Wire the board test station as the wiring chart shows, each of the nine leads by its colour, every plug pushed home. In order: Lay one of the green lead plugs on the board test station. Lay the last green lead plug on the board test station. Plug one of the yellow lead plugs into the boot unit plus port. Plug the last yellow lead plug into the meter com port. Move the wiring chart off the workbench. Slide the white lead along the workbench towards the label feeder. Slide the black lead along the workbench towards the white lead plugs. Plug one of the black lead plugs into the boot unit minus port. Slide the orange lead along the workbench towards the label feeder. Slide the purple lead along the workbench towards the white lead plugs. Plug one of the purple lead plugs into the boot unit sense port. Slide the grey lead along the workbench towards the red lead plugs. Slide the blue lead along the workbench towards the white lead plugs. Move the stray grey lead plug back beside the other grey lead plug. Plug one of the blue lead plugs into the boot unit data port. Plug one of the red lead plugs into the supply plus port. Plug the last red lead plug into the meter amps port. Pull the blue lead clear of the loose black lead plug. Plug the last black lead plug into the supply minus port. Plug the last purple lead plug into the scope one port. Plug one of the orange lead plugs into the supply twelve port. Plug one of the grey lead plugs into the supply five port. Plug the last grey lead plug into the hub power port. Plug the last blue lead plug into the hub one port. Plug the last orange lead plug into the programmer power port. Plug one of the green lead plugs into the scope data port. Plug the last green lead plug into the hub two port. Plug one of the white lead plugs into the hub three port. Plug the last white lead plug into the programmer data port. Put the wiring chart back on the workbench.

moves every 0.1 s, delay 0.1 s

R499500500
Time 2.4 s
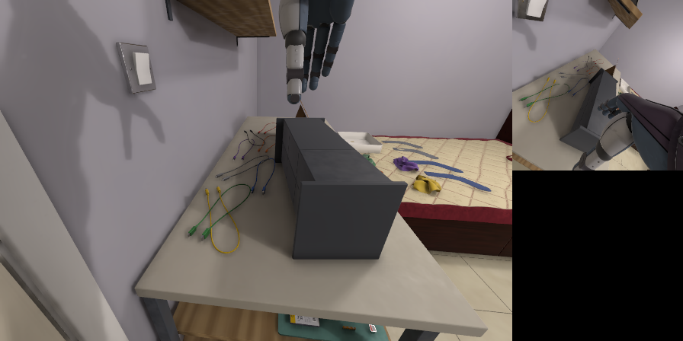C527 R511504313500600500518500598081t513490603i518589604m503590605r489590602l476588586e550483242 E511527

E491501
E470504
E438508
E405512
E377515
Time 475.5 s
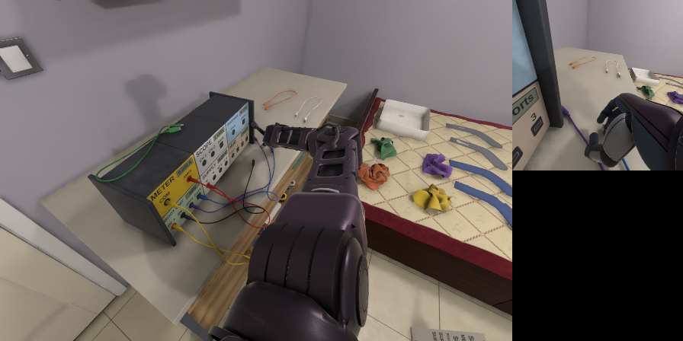C544 R510632425458584535565500576009t514524590i514555591m506536562r492534555l482533550e544569338 E435544

Re502512496
Re503525492
Re502537487
Re497541485
Re491542485
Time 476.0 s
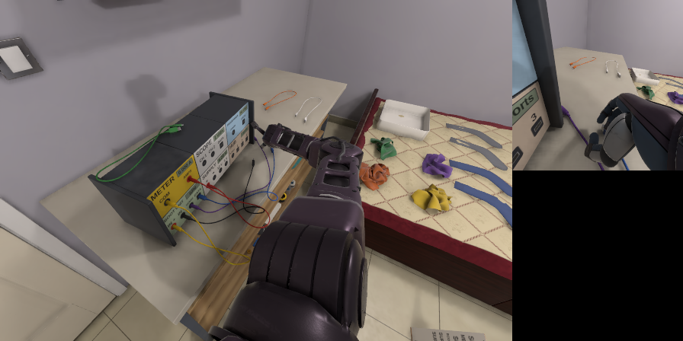C544 R510631425458584535564500576009t514524590i514555591m506536562r492534555l482533550e545576335 E435544

R499500499e485540486
Re480538487
Re477533489
hold
R499500499
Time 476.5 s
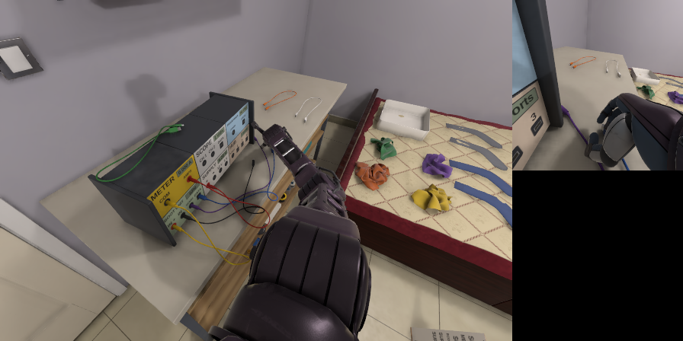C544 R510632425458584535564500576009t514524590i514555591m506536562r492534555l482533550e539595328 E435544

hold
hold
hold
R492506506497499497500
R486512512495499494500
R487514512494500493500
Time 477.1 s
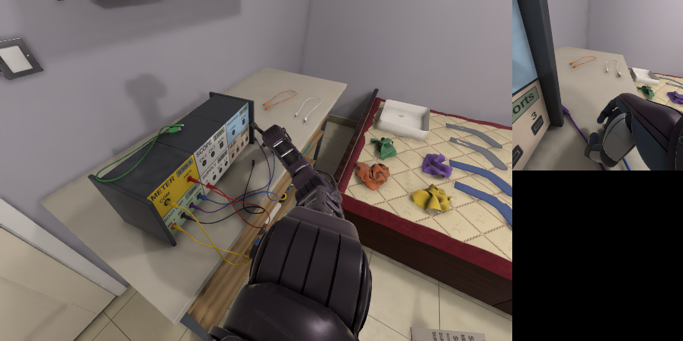C544 R508633427460586533564501577009t514524590i514555591m506536562r492534555l482533550e532595331 E435544

R492514506495500494500
R497513502497500496500
R500511499
R500510498
hold
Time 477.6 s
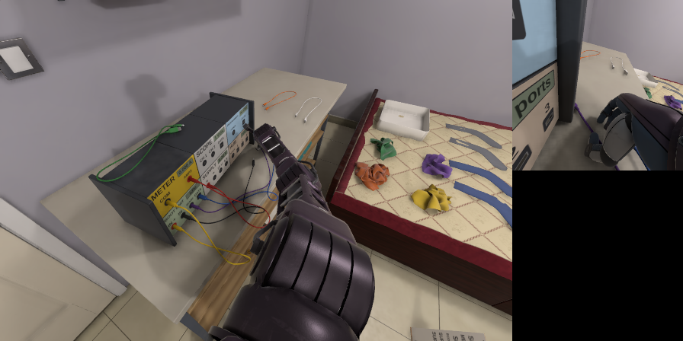C544 R506638430467590528564499577009t514524590i514555591m506536562r491533555l482533550e525593335 E435544

hold
hold
Rr500501501
R499508498t500505500i500496500
R499505498
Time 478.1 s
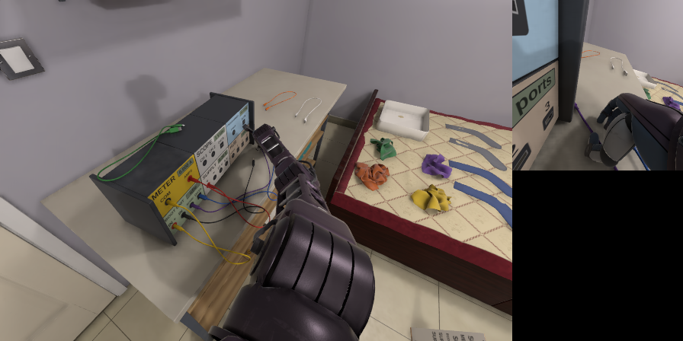C544 R506638431468590528564499577009t514524590i514555591m506536562r491533555l482533550e525592335 E435544

R499504498t500504500i500495500
R500502498i501495500
R500502498i501495500
R500501498t500496500i501495500
Ri500495500
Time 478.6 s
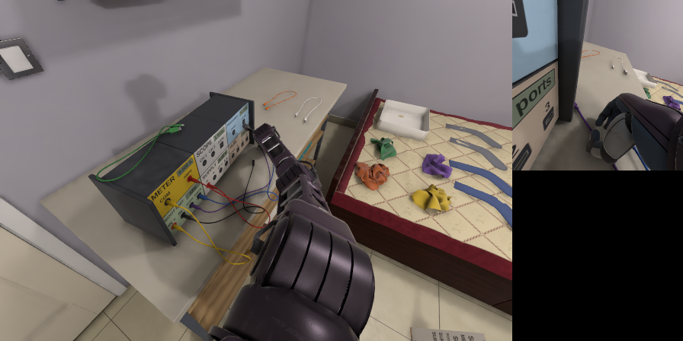C544 R506638430467590528564500577001t515529591i516548592m506536562r491534555l482533550e526593334 E435544

Ri500495500
R500500499t500503499i500499499r500500499
Rt500506498i500499498m500500498r500500498l500500498
Ri500499499m500500497r500500497
hold
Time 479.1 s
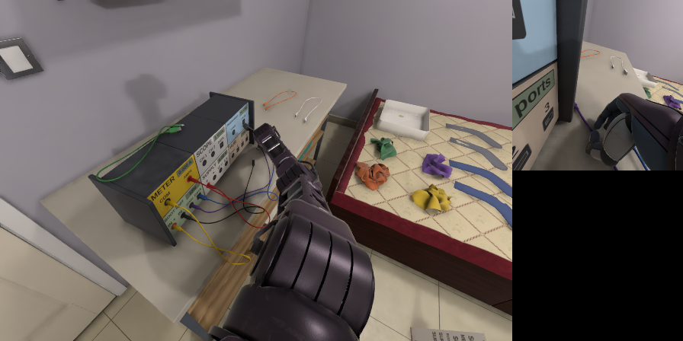C544 R506638430467590528564500577000t515528590i516544591m506536562r491534555l482533550e526593334 E435544

Rt500502500i500499500m500500497r500500498l500500498
Rt500502500i500499499m500500497r500500498
Ri500498499r500500498l501500498
Ri500498500m500500498r500501498l501501498
Rt500502500
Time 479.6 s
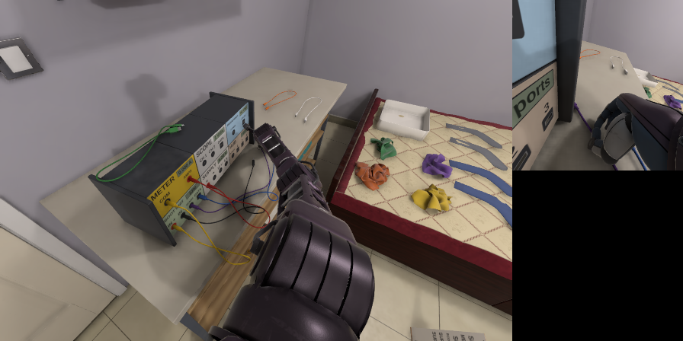C544 R506638430466590528564500577000t515532589i516542590m506537557r491534551l482533546e526593334 E435544

R499500498i500499500
Ri500499499
Ri500498499m500500501
R500500499r500500501l500499500
hold
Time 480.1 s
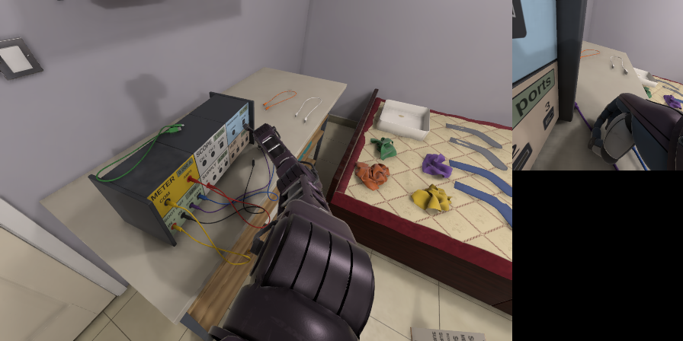C544 R506638429466590528564500577000t514532590i516542591m506537557r492534550l482534545e526593334 E435544

hold
R500500497l500500501
R501500493
R502500487501499500500
R503500481
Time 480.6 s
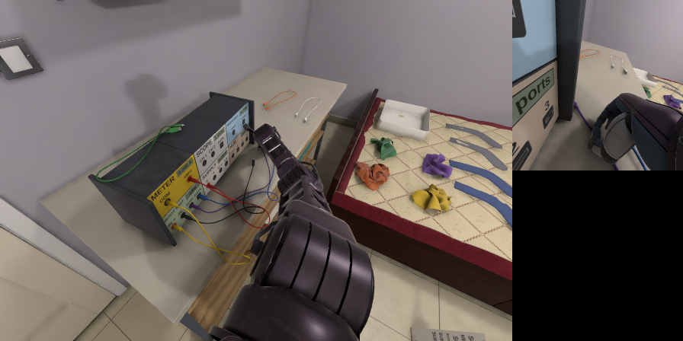C544 R506638428466590528564500577000t514532590i516542591m506537557r492534551l482534546e527593333 E435544

R505500476500499500500
R505501472500499501500
R506501470500498501500
R506500470500498500500
R506499470500498500500
